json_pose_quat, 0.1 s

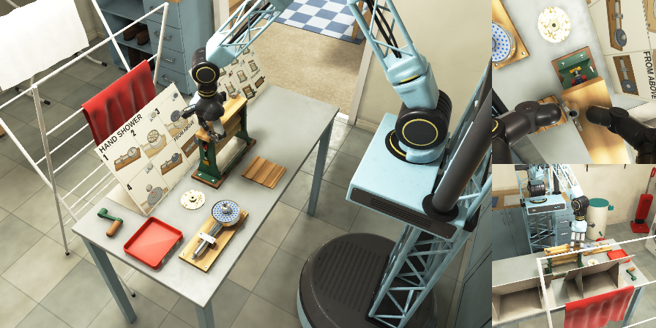R 677 181 236, 6 -4 -100, 90 -43 7, 28, tips 0 -27 157, 30 118 163, 0 24 160, -30 121 160. Camera 64 1009 1160, 34 -60 -73, -87 -49 0
{"arm": {"position": [0.677, 0.181, 0.236], "rotation": [0.032, 0.846, 0.532, 0.013], "gripper": 0.028, "thumb": [0.000, -0.027, 0.157], "index": [0.030, 0.118, 0.163], "middle": [0.000, 0.024, 0.160], "ring": [-0.030, 0.121, 0.160]}}

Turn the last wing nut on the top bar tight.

{"arm": {"position": [0.676, 0.180, 0.244], "rotation": [0.028, 0.841, 0.540, 0.013], "gripper": 0.037, "thumb": [0.000, -0.033, 0.158], "index": [0.030, 0.126, 0.156], "middle": [0.000, 0.030, 0.160], "ring": [-0.030, 0.124, 0.157]}}
